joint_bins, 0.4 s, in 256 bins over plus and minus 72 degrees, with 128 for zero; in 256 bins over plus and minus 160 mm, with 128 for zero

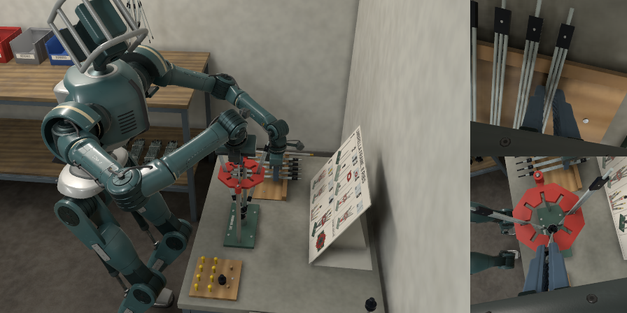R joints 90 35 -74 89 -70 86 -45, 484 -76 329, -8 47 -88, 98 17 0, 4. L joints 59 38 -74 73 -111 79 43, 527 260 29, 0 0 -100, 17 -99 0, 12. Torso joints 372. Base. Camera 828 -1162 1149, -25 78 -58, 95 30 -2

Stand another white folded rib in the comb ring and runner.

127 129 128 129 128 127 128 0 128 128 128 128 128 128 128 1 128 128 128 128
